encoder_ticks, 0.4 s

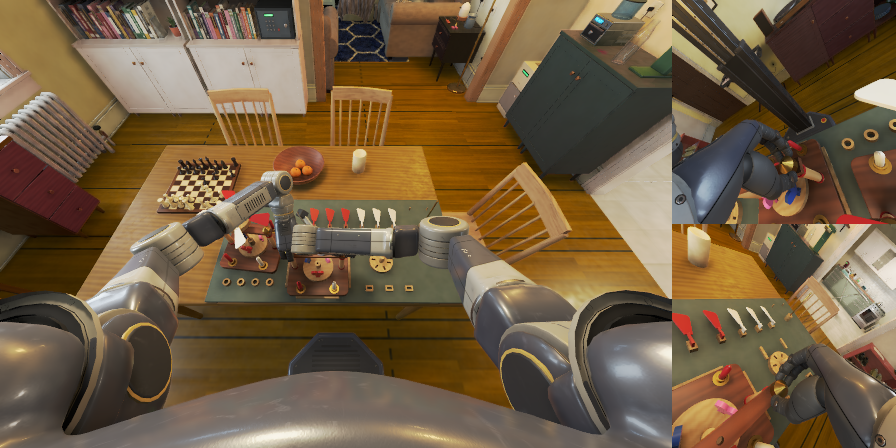R joints -2 51 -94 72 30 -106 142, 421 -22 191, 0 0 -100, 47 -88 0, 19, tips 16 29 124, 24 63 125, 6 63 126, -10 42 56, -22 42 51. L joints 25 54 -82 54 80 -103 -139, 421 159 191, -1 0 -100, 98 19 -1, 20, tips 16 -29 124, 24 -63 125, 6 -64 125, -10 -43 56, -22 -42 50. Torso joints 776. Base. Head 0 58. Camera 105 1 872, 53 0 -85, 0 -100 0
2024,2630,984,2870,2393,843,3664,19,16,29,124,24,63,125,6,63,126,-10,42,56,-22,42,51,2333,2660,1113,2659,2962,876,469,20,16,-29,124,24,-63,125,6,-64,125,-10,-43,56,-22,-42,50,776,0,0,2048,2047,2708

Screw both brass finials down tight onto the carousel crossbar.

2029,2632,977,2877,2390,849,3654,23,16,26,124,24,66,125,6,66,126,-10,43,56,-21,41,51,2335,2658,1116,2659,2964,877,476,24,16,-26,124,24,-66,125,6,-66,125,-11,-42,56,-22,-42,50,776,0,0,2048,2048,2707
